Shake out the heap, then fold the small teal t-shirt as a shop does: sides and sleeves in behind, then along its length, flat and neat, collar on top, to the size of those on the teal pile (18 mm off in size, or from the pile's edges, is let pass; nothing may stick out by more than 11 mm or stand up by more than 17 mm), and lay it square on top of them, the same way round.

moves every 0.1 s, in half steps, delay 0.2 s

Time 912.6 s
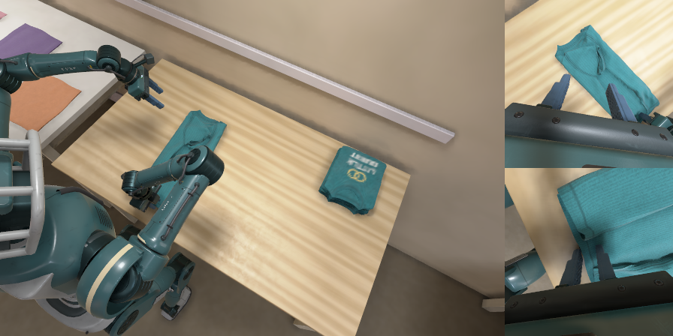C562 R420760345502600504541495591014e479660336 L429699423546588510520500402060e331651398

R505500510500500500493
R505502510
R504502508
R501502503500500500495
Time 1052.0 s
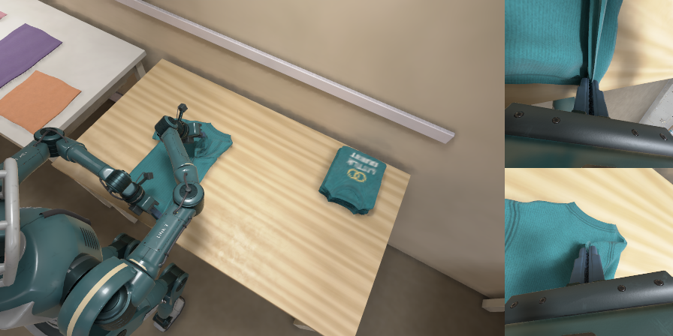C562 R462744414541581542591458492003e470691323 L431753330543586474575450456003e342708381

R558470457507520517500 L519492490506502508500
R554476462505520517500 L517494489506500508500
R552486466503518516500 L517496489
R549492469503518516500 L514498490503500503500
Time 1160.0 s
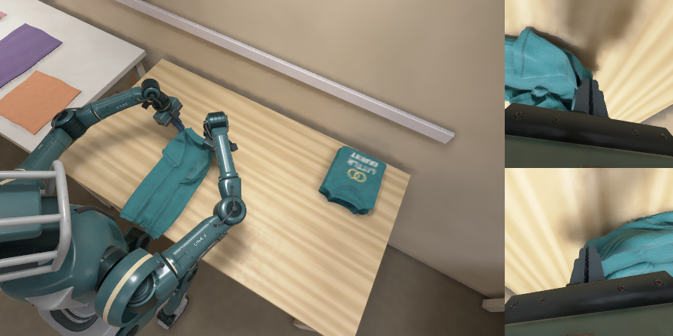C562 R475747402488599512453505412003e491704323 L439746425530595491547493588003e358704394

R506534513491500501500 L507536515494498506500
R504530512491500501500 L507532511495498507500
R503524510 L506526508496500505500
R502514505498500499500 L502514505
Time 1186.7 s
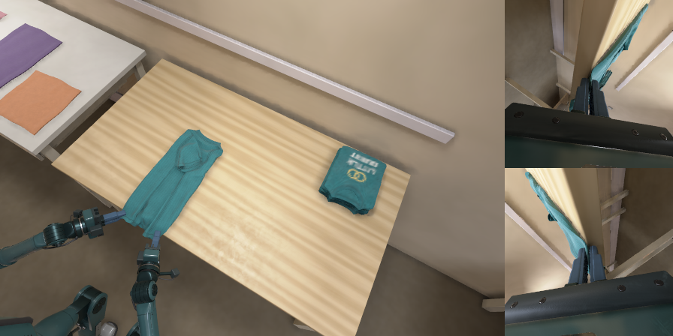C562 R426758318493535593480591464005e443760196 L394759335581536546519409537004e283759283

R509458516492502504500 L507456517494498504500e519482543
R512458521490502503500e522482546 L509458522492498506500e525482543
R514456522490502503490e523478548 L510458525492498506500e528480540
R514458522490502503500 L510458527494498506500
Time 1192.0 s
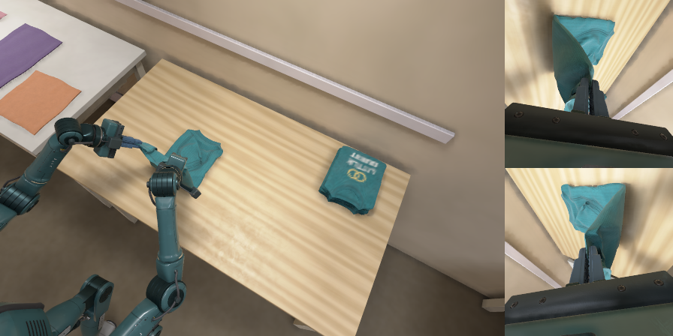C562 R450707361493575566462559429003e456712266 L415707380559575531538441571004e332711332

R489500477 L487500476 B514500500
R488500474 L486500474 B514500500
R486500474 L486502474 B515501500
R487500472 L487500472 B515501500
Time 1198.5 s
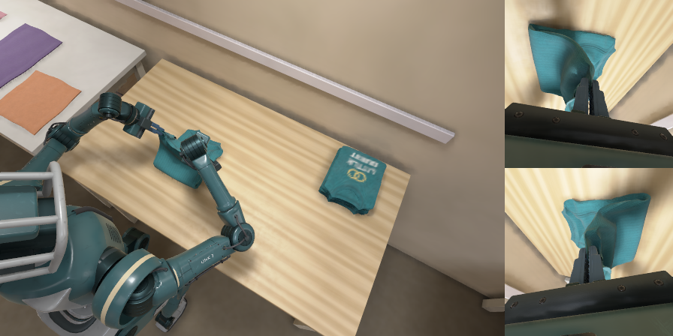C562 R463722384488588546457537418003e500717308 L428722404545588516543463582004e343718391

R514532526488502504500 L513532528491498507500
R512532526489502502500 L514532526490500509500
R513534524489500502500 L514534526490500509500
R513534524488500504500 L515534524491498507500
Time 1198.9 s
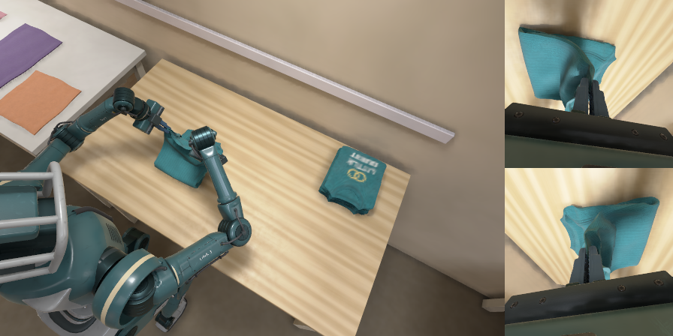C562 R466729390485591538455528415003e498717311 L431729410539591510544472585004e348718391

R513534524486500504500 L513534524491498507500
R511534523487500502500 L512534526490500509500
R512538526486502504500 L513538528490500511500
R513540528486502504500 L515542529488500511500
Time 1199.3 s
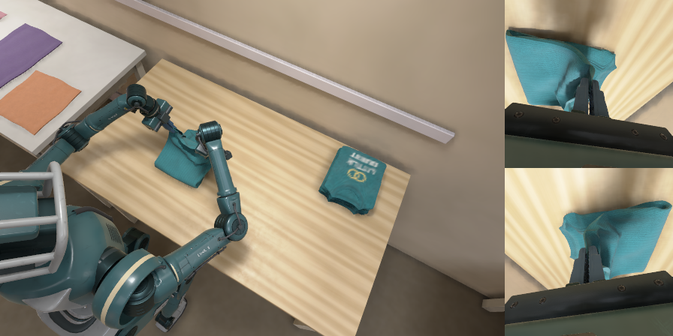C562 R469736396483594529455519413003e494716315 L434736416533594503546481587004e353717390

R513544528484500503500 L517544529488498511500
R514542526484500503500 L516542527490498511500
R512536521486502504500 L512536521492500510500
R507530515489502502500 L509530516493500508500
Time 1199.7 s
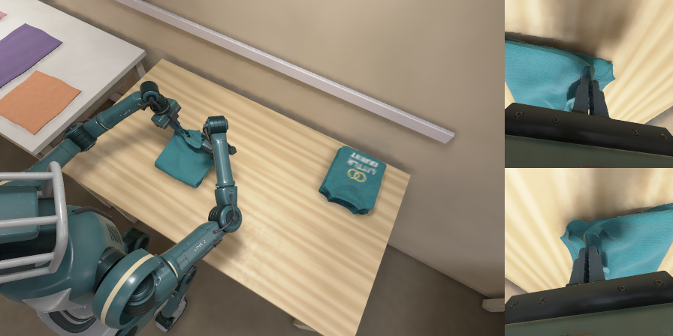C562 R472745402481597518454508411003e488714322 L437745422526597495546493588004e362714389

R506526513491500501500 L507528515494500506500
R507526511493500502500 L506524513494500506500
R504516506496500501500 L504516508
R501506503
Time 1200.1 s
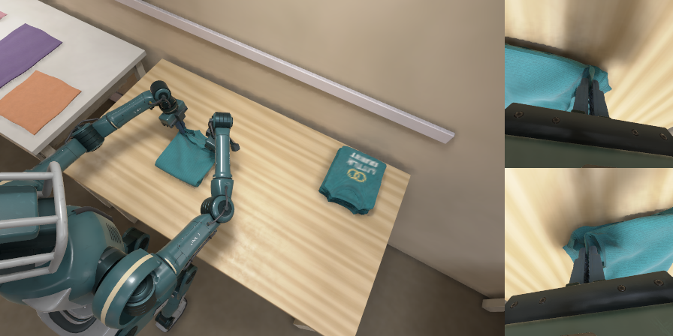C562 R473751405480597511453500411003e484712326 L439751425521597490547499588004e368712388

hold
hold
hold
R500502500499500502510 L499502502498500499510
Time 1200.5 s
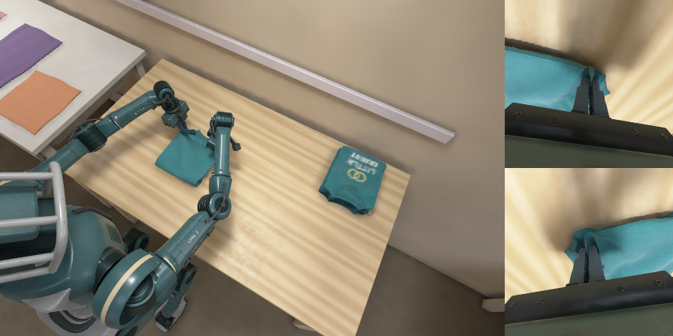C562 R474753406480597509454499411003e482711327 L440753426519597488547501588004e370711387

R501504503499500502522 L501504503498500499522
R504502508 L504502506500500500500
R505496510500500500517 L507496509500500500515
R504488512 L507488511
R507482511501500498503 L506482513500500500503
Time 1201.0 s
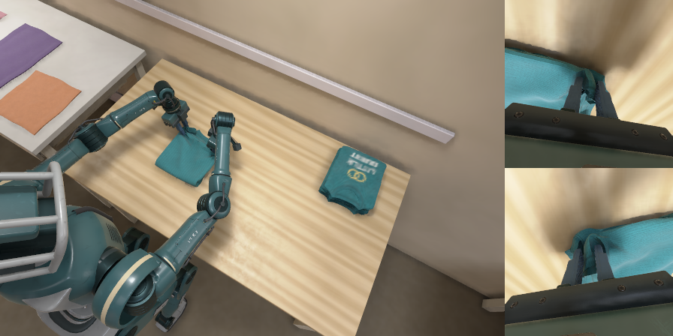C562 R475753407479597509454498411029e481709328 L440753427519597488547502588030e372709387

R506476508 L503476510503500499500
R503474503503500499500 L501474504504500499500
R502472501505500498500 L497472503504500499500
R502472494505500498515 L496472499505500498515
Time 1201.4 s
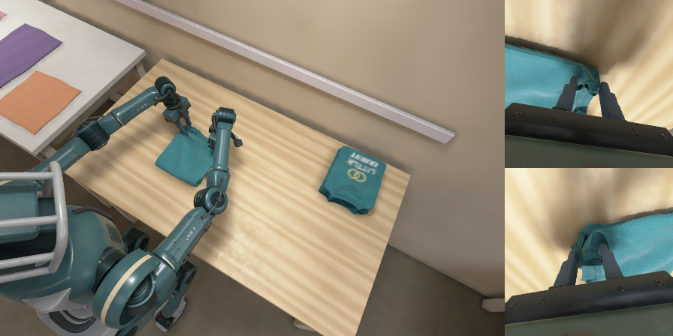C562 R476749409480597509454499411035e480706330 L441749429520597489547501588035e374706387

R493472478505496498500 L486472478506504496500
R483470458508494496500 L471472456506506496500
R478468443510492495500 L463468442508508494500
R473464433512490496500 L456464432511510493500
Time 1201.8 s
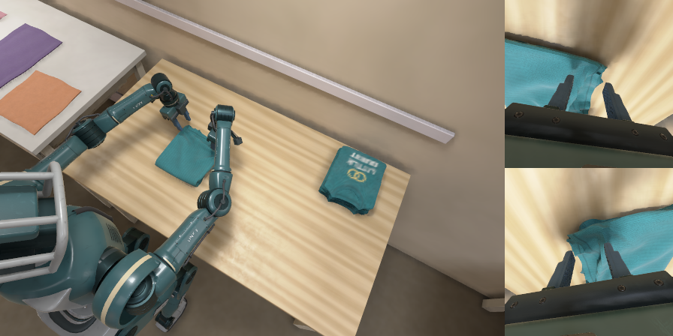C562 R475743406481597513455503411050e487709325 L439743427521597492548496588050e365709390

R469460425512488496500e556508443 L452460426511512493500e422522511
R466456422511486493500e559486442 L449458423511512493500e418492516
R472462431508488494500e546484455 L455462429508512494500e432482512
R482480460505494498500 L473478456e464488506
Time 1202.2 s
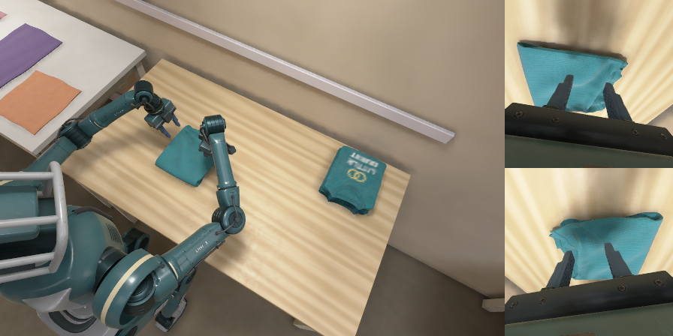C562 R469735391484597521462513408050e499711313 L430735412526597499554486583050e348713392

R494494487
hold
hold
hold
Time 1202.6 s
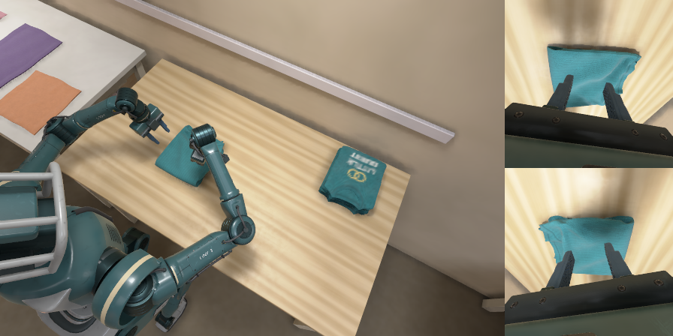C562 R465731383485596524466517408050e502710309 L425731405528596501557483580050e343712393

R487518483498504499514 L492518480501496503500
R475538463497510497500 L482538460503490503500
R470548453497514497500 L478548450503486503500
R470546453497514497500 L478548450503486503500
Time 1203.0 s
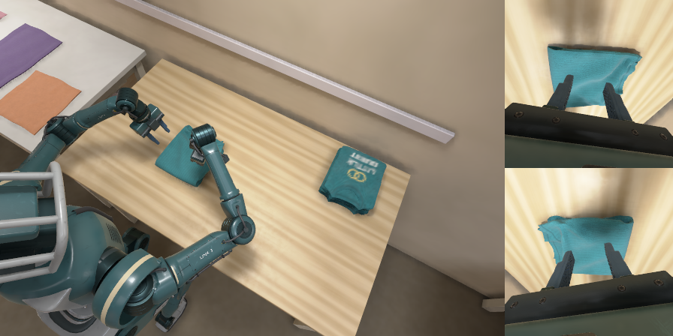C562 R463734381486596523465517408055e502713307 L424734402527596502556483581050e341714392

R471546456497512497500 L479548450501488504500
R472546458497512497500 L481546453501488504497
R483538475499508497500 L489538471
R494532492 L497530490
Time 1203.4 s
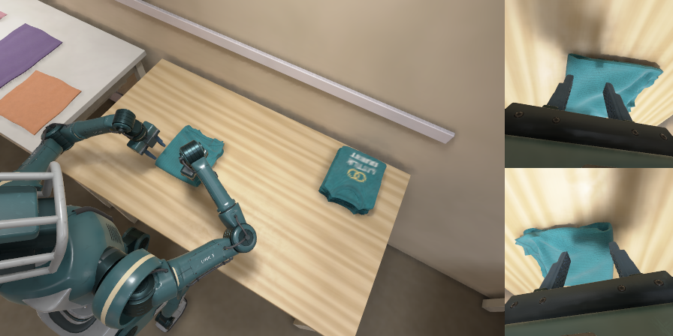C562 R458743372490597522457516411064e503718304 L420743392524597506549483586050e337719391

R500528500498500499497 L500528500500500500500
R502528501 L499528502
R501528503 L499526502
R502528501 L502526501
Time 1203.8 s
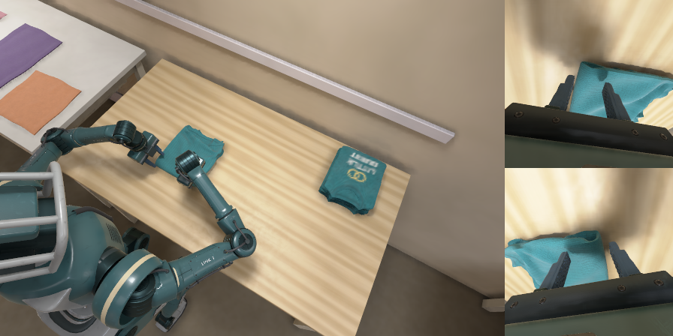C562 R456751369492597521454516413061e502722301 L418751389523597507546483587047e335723389

R502528501 L502526501
R500526500 L502524501
R500516500 L500516500
R500506500
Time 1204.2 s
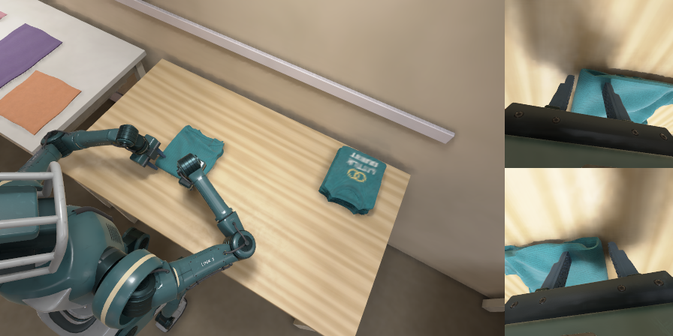C562 R456756369492597521454515412061e502724300 L419756389523597507546483587047e334725388

hold
hold
R499500497502500501496 L498500499500500500497
R499500497503500499491
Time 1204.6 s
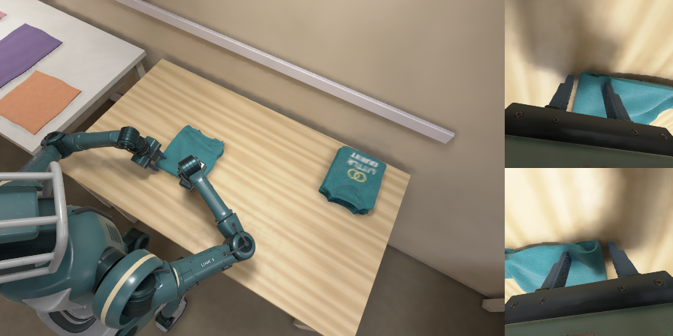C562 R456758369492597521454516412061e502725299 L419758389523597507546483587047e334726388

R498500495 L499500497503500499500
R496500494501500498495 L499500497503500499496
R498502495503500499500
R498502495503500499495 L499500497
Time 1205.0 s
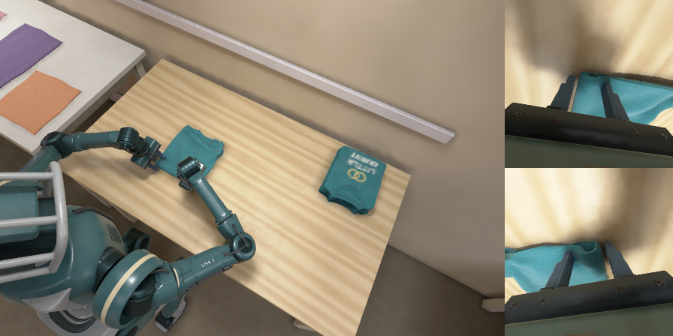C562 R455758368493597523454517413047e502725298 L418758388524597508546481587040e333726387

R498502495
R498500495502500501497
hold
R499500497500500500500
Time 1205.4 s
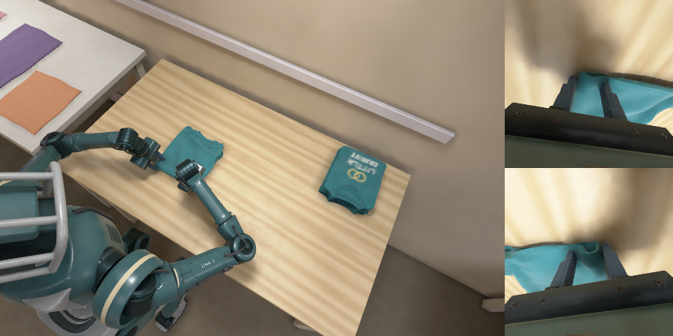C562 R455758367493597525454519413039e503726297 L418758388524597508546481587040e333726387

hold
hold
hold
R499502497501500498496 L499500497503500499496
R498502495503500497490 L497500497503500497490
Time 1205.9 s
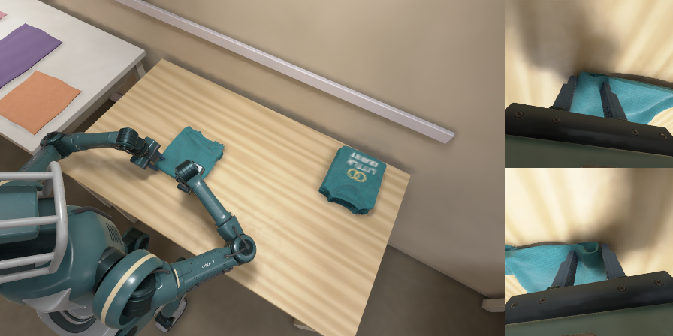C562 R455758367493597525454519413039e503726297 L418758388524597508546481587040e333726387

R498500495505500498500 L498502495503500497490
R498500495 L499502496503500499500
R499504497495500502500 L499504497497500503500
R500506500487500508500 L500504500489500507500
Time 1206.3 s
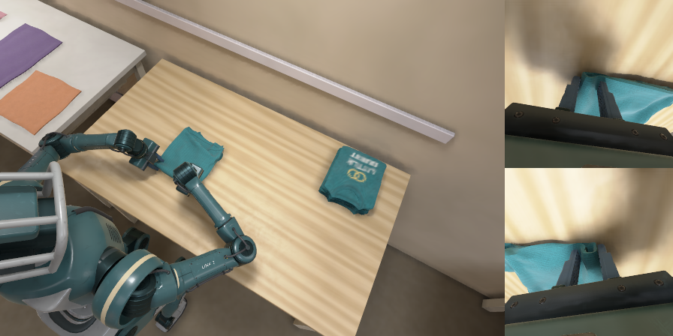C562 R454758366495596527455522414030e503726296 L418758387525596511545478586030e332726387

R500504500481500510500 L502504501482500509500
R498506499481500510500 L500506500480500510500
R498506499487500506500 L500504500487500508503
hold
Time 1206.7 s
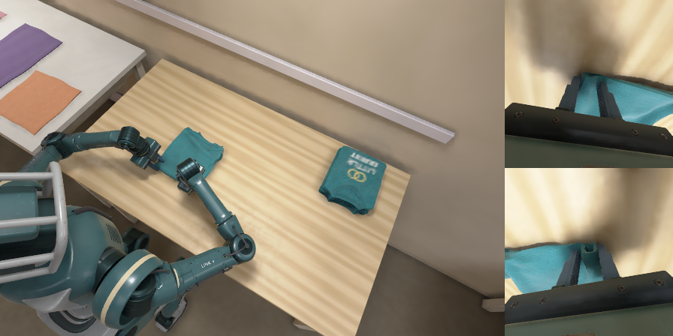C562 R454759366489598517454510412030e502726299 L418758387520598500546491588030e335726387

L500506500499500502497
L500506500500500500500
hold
hold
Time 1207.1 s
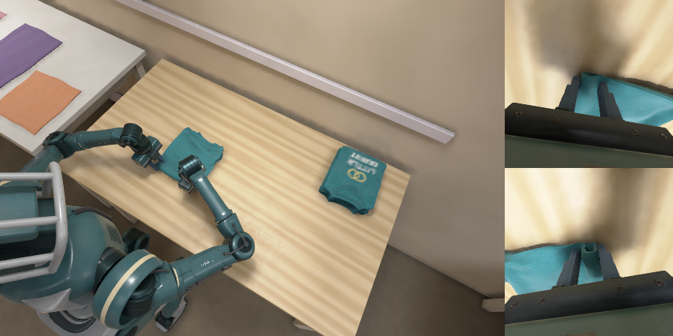C562 R454758366488598515453508412030e502725299 L418758387519598498546493588030e336726388

hold
R500508500503500499500 L500504500504500499500
R500506500508500496491 L500504500508500496490
R501506503508500494500 L501504503508500496490
R502508505506500496490 L502504505506500496490
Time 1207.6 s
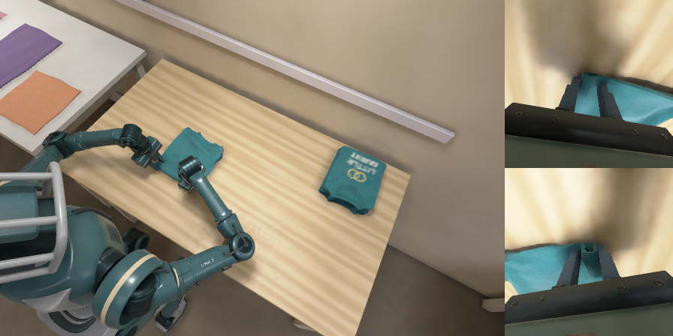C562 R454758366490598518454511412026e502726298 L418758387520598501546489588028e335726388

R502506505505500498500 L504506506506500496500
R503506503506500496494 L504504506508500496492
R504508506508500496500 L504504508508500496500
R502508505508500496494 L502506507508500496494
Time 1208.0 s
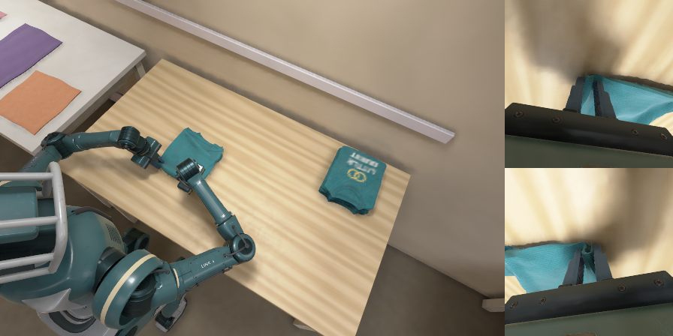C562 R455758367493597523454517413013e502726298 L419758388523597506546483587012e334726387

R504506506508500496494 L502506507508500496494
R506508508506500496500 L504504508510500497500
hold
hold
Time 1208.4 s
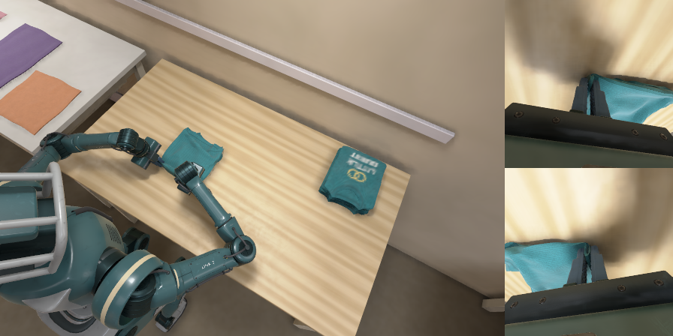C562 R455758368495596529455524414008e503726296 L419758390526596512546477586007e333726387

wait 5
R502504501 L499502502
R502492501 L499492502
R501476498 L498476499501498498500
R500458500504500499500 L498458499501500496500
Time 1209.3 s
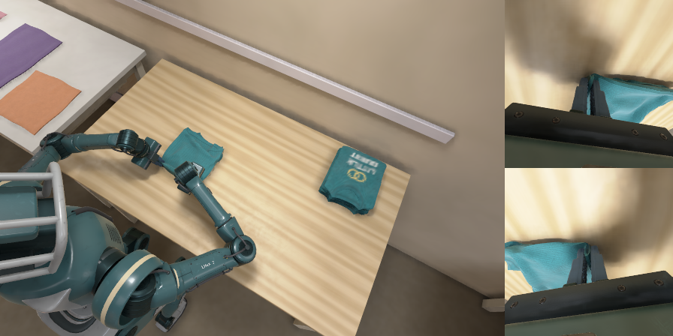C562 R455758368495596529455524414008e503726297 L419758390526596513546476586007e333726387

R500444500508498501500 L498444499504502495500
R502438501508498501500 L500440500505502493500
R502438501508498501500 L501440498505500493500
R501434503509500499500 L500436500505500491500
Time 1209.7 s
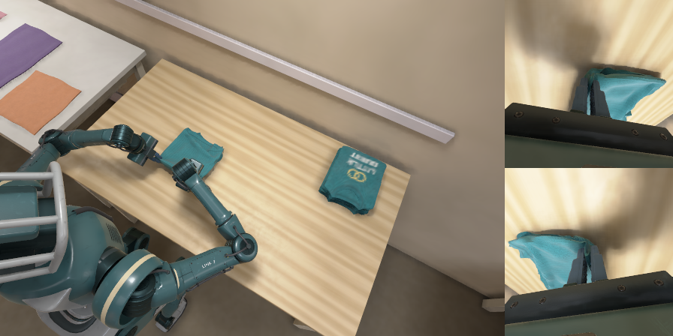C562 R455747368495594533455527415008e504722298 L419747390530594515545473585007e333723389

R501432503511498500500 L500430500505502491500
R501430504511498500500 L500432500505502491500
R503432503511498500500 L502432501507502492500
R501430503511498500500 L501430503507502492500
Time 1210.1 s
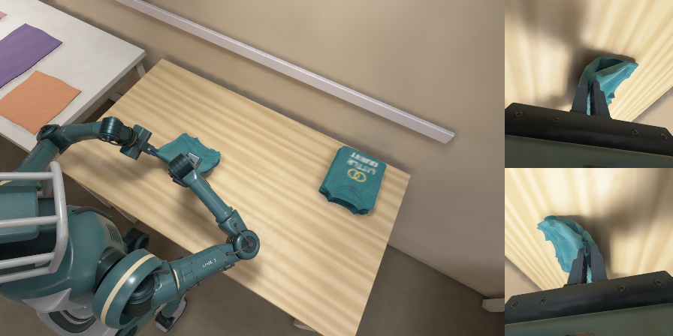C562 R456733369495592540456533417008e505716300 L419733390536592518544467584007e334717391

R501430503511498500500 L499430502507502492500
R501430504509498499500 L499432502507502492500
R502430505509498499500 L500430500507502492500
R501430503511498500500e506454506 L501430503505500491500e507454509
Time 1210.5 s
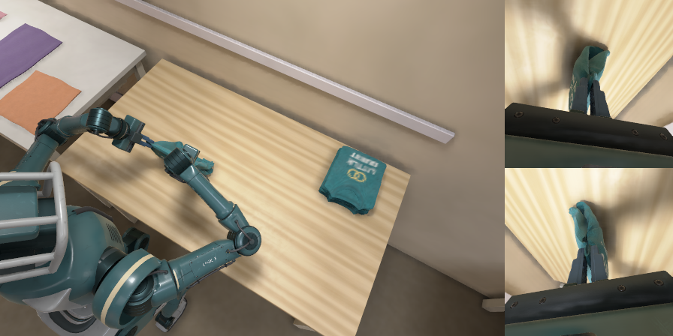C562 R456718370495589546457540419008e506710303 L419718390541588522543460581007e336711393

R501430503511498500500e514442496 L501430503505502491500e492442510
R503428503511498500500e509444499 L499430502507502492500e493446508
R503434503511498500500 L500436500506502494500e502458505
R501460503 L502460501504502495500
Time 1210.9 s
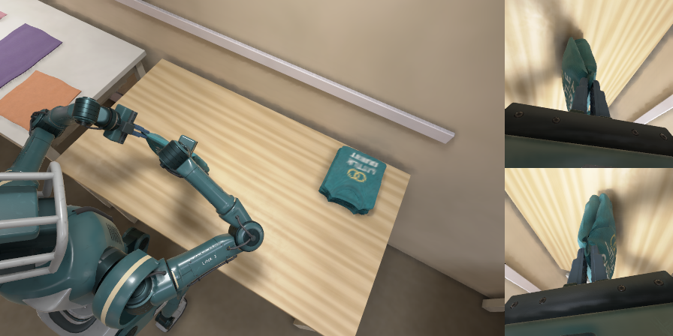C562 R456703370494585553459546421008e508699304 L419703390547585525541454578007e336700395

hold
hold
R500500500
hold
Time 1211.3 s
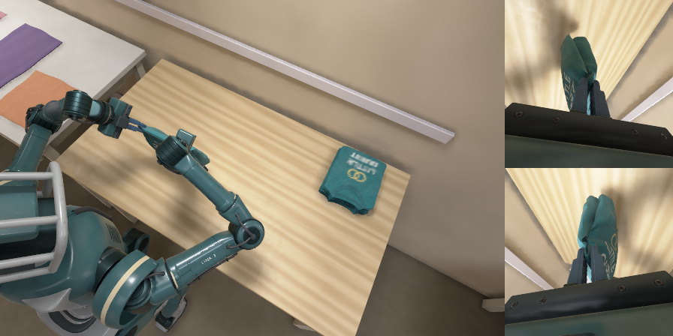C562 R457698371494583555459548422008e507696304 L419697390549583526541452577007e336697395

L498500499
hold
hold
hold
hold
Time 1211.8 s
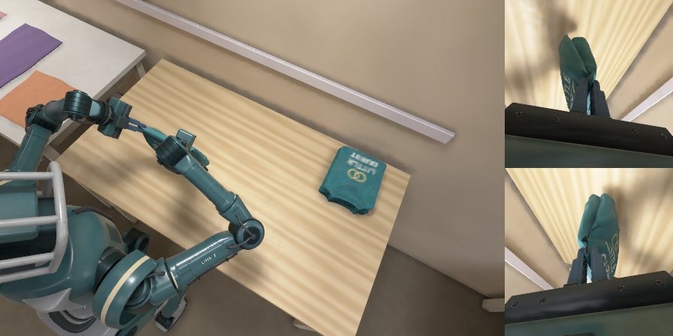C562 R456697371494583555459548422008e507696304 L419697390549583526541451577007e336697395

hold
hold
hold
hold
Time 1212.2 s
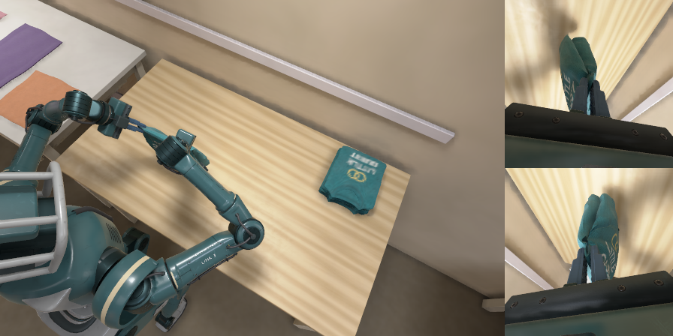C562 R456697371494583555459548422008e507696304 L419697390549583526541452577007e336697395

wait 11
B496500500
B486500500
B473500501
B461500501
B451500501
B444499501
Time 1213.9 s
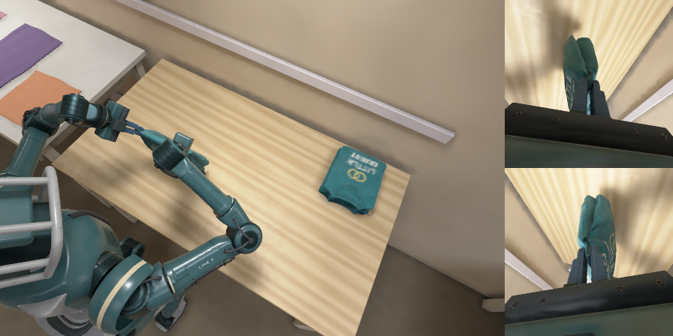C562 R453698364494584555459548422008e503696296 L416698384549583526541452578007e331697386

B438499501
B435499501
B435500502
B438500502
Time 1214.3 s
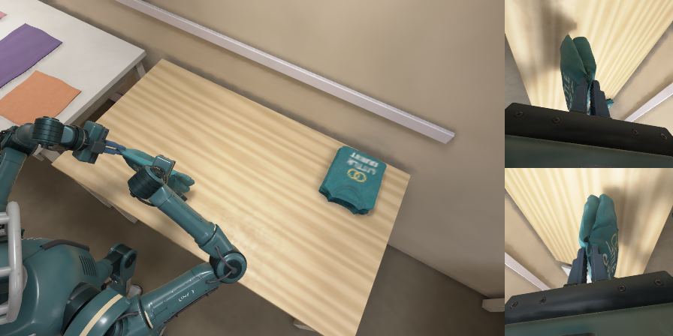C562 R441698342494583555460548422008e491696273 L404698362549583526541452578007e319697363

B442500501
B450499501
B460499501
B471500501
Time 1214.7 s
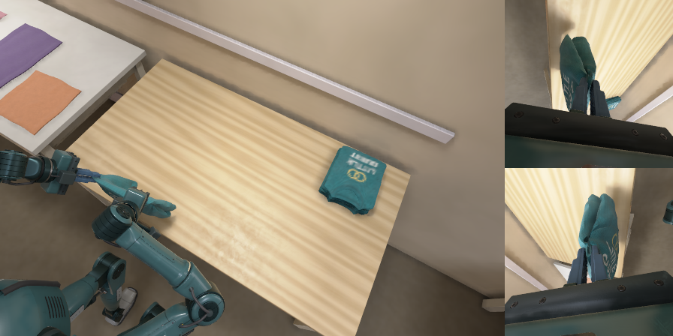C562 R428697319493583555460548422008e479696252 L391697339549583527540451578007e307697341

B483500500
hold
hold
hold
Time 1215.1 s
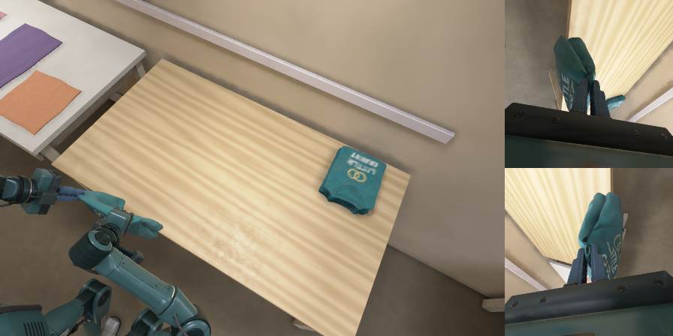C562 R423697309493583555460548422008e475696244 L386697329549583527540451578007e303697333

hold
hold
hold
hold
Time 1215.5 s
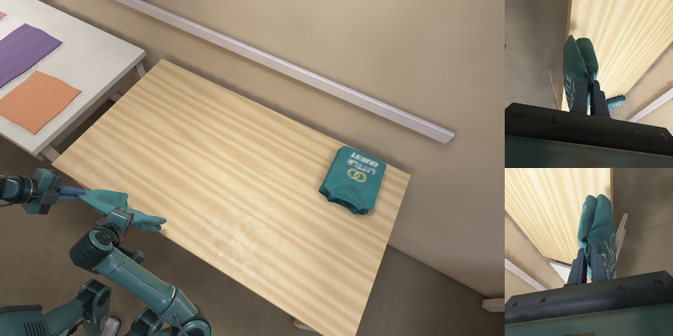C562 R424697310493583555460548422008e475696245 L386697329549583527540451578007e303697334

hold
hold
hold
hold
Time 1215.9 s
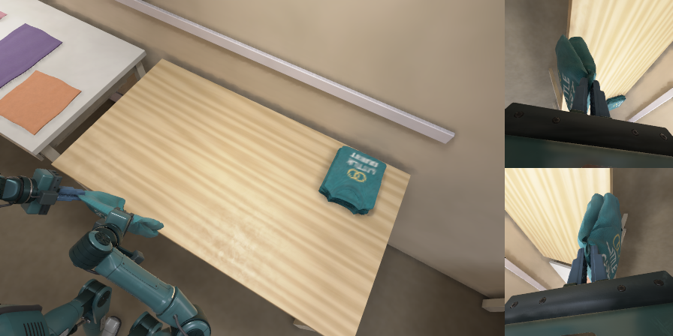C562 R424697310493583555460548422008e475696244 L386698329549583527540452578007e303697334

hold
hold
hold
hold
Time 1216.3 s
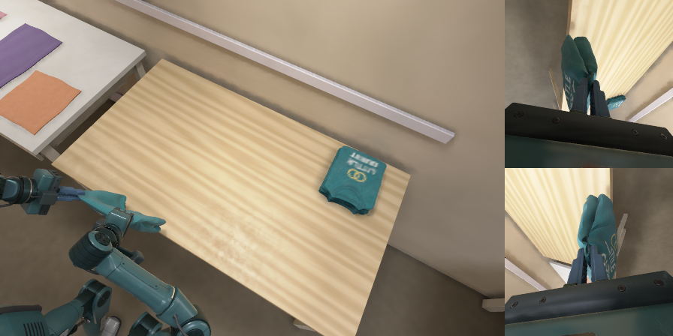C562 R424697310493583555460548422008e475696244 L386698329549583527540452578007e303697334

hold
hold
hold
hold
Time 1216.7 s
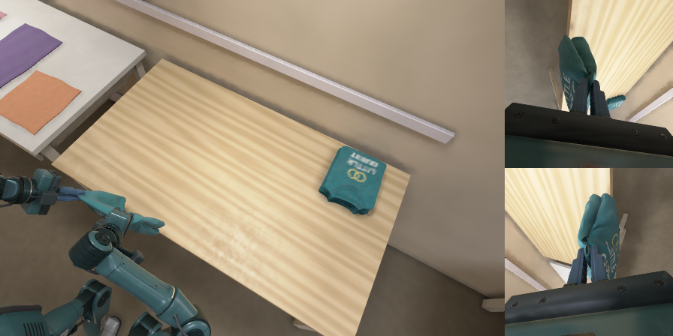C562 R424697310493583555460548422008e475696244 L386698329549583527540452578007e303697334

hold
hold
hold
hold
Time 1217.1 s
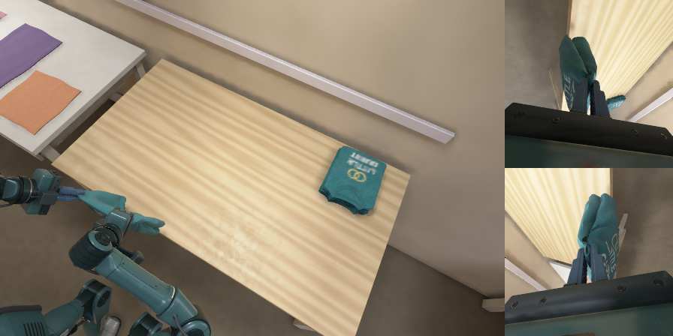C562 R424697310493583555460548422008e475696244 L386698329549583527540452578007e303697334

hold
hold
hold
R493506489497500501500e506492489 L493508489497500501500e489492500
